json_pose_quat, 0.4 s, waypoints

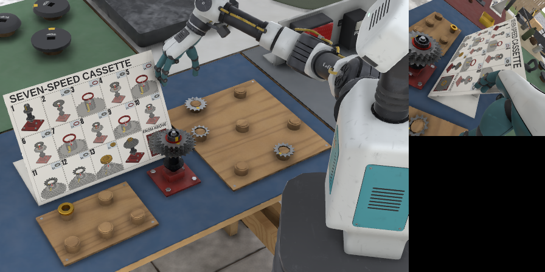R 445 -577 195, 0 2 -100, 83 56 1, 83, tips 15 -2 124, 23 96 126, 6 96 125, -10 40 66, -21 39 60. Base. Camera 226 955 1296, 7 -76 -65, -99 -12 3
{"arm": {"position": [0.445, -0.577, 0.195], "rotation": [0.006, -0.471, -0.882, -0.007], "gripper": 0.083, "thumb": [0.015, -0.002, 0.124], "index": [0.023, 0.096, 0.126], "middle": [0.006, 0.096, 0.125], "ring": [-0.010, 0.040, 0.066], "little": [-0.021, 0.039, 0.060]}, "base": [0.000, 0.000, 0.000]}

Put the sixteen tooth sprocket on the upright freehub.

{"arm": {"position": [0.433, -0.623, 0.158], "rotation": [0.001, -0.675, -0.738, -0.003], "index": [0.023, 0.096, 0.125]}}
